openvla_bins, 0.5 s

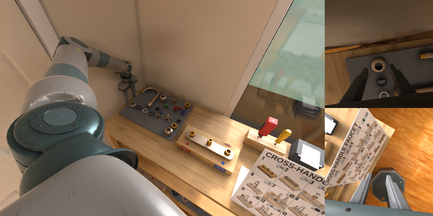R 488 275 301, 0 66 75, -21 73 -65, 40. L -217 -63 1051, 0 66 75, 54 -63 56, 59. Base. Head 47 48. Camera 815, 0 -67 -75

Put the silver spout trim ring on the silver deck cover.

128 127 128 128 128 128 79 128 144 146 128 129 129 117 128 128 128 128 128
